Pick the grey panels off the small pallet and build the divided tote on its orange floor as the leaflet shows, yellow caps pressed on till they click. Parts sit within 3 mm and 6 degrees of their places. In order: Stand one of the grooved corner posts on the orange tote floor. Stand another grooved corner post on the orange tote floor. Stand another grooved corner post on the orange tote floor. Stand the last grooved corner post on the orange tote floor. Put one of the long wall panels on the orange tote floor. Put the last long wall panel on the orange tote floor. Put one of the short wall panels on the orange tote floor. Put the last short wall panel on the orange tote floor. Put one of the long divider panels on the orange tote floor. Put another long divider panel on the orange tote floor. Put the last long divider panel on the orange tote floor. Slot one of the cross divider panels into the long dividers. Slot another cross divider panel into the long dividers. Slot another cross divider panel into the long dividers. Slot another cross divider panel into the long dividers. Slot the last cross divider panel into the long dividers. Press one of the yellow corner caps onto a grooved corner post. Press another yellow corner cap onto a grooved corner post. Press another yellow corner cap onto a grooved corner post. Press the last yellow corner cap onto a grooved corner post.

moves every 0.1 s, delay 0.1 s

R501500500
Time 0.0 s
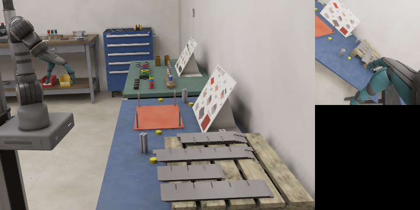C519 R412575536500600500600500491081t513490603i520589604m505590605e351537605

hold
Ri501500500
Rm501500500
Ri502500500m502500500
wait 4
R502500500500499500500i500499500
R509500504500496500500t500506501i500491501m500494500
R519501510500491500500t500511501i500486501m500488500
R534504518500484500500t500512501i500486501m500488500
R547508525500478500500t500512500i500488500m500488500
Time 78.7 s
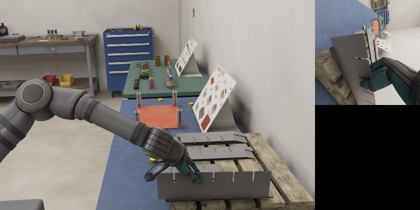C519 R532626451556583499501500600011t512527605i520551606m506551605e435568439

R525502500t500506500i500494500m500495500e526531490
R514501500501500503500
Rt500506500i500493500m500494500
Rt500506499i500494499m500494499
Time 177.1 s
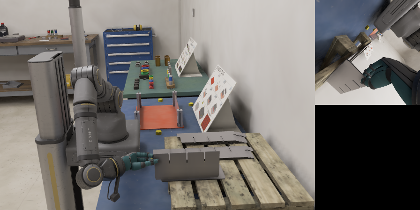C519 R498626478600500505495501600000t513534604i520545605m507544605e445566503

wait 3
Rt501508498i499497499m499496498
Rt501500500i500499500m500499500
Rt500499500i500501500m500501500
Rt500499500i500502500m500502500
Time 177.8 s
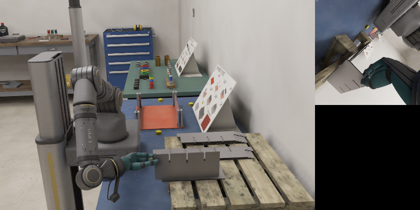C519 R498626478600500504496500600001t513532605i520545605m507545605e445566503

R501500501t500499500i500503500m500503500
Rt500498500i500503500m500503500
Rt500496500i500504500m500505500
Rm499504500
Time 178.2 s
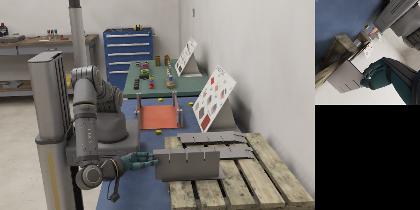C519 R498626478600500504496500600005t513530605i520548605m507548605e445566503

Ri500503500
hold
R502499500500500503500
R504499500499500508500
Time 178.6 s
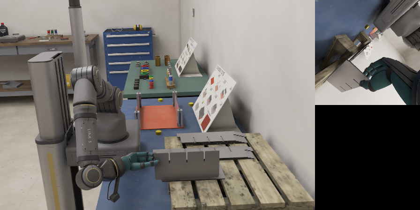C519 R498626478600500504496500600011t513528605i520551605m506551605e445566503

R508498500499500515500
R512497500499500522500
R515495500499500528500e515476518
R516495500498500531500
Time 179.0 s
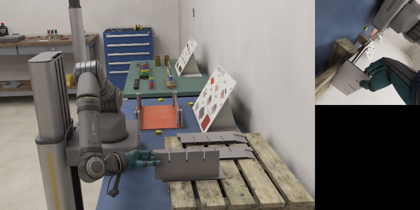C519 R501626478598521505495500600011t513528605i520551605m506551605e449561506

R517495501498500533500
R517495501498500533500
R520495500498500533500
R524496500498500533500
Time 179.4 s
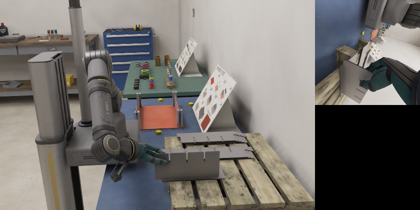C519 R506626478584555504495500600011t513528605i520551605m506551605e455554513

R531498501498500531500
R539500502499500529500
R541502502499501525500
R537502502499501521500
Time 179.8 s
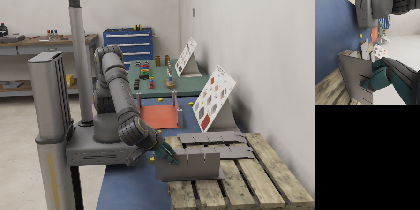C519 R516626478561579503495499600011t513527605i520551605m506551605e465554515

R527502502499500515500t500506500i500496500m500495500
R516501501499500508500
Rt500506500i500496500m500494500
Rt500506500i500495500m500494500
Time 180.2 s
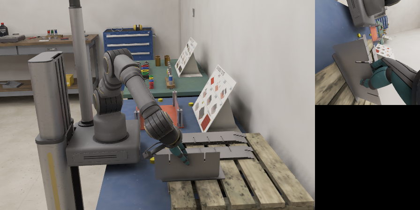C519 R523627478550586503495500600003t513532605i520548605m506547606e470556515

Rt500503500
Rt500500499i500495500m499500499
R501495501t500507498i500499499m499497498
R501487500t501513495i499498498m499495497
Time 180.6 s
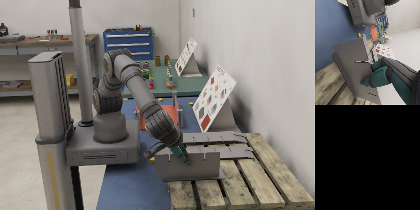C519 R523627478550587502496500600000t513532605i520545606m505545605e470556515

R500476500t501518494i499496498m499492497
R500467500i498494498
R500464501t501515494i498493497
R500467501i498492497m500492496e494493505
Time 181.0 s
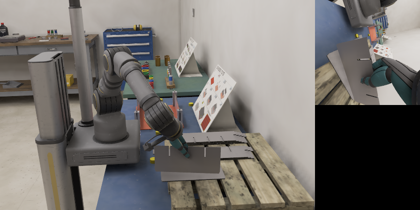C519 R523620478550586502496500600000t513535605i520547606m505545606e469554517

R501476501
R500486500
hold
hold
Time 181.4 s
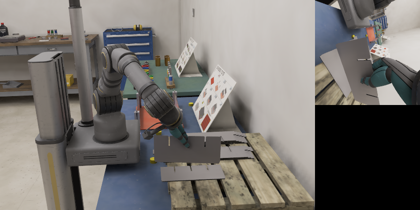C519 R523612478550586502496500600000t513535605i520546605m506545606e468552518

hold
hold
R502494504504500503500t500514495
R505489511508501507500
R509485527513501513500
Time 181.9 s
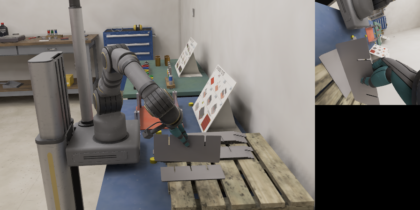C519 R523611479549587504496498600000t513535605i520546605m506545606e468552518

R513485544517502517500
R515488561519502519500
R515491572518502518500
R514494578516501515500
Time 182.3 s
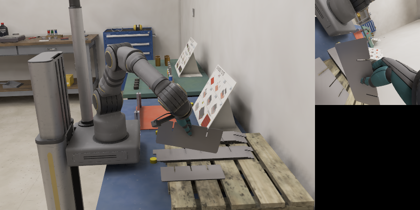C519 R526607493533592519500480598000t513534605i519546605m506545606e471552520

R512496581514501513500
R509497582512501511500
R507499582511501510500
R505500582509500508500
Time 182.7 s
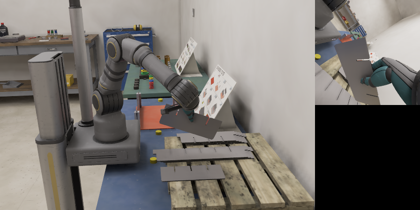C519 R530606520520592533505465594000t513534605i519546605m506545606e471545530

R503500582508500507500
R501501583507500506500
R500501583506500505500t499515494
R498502583505500504500
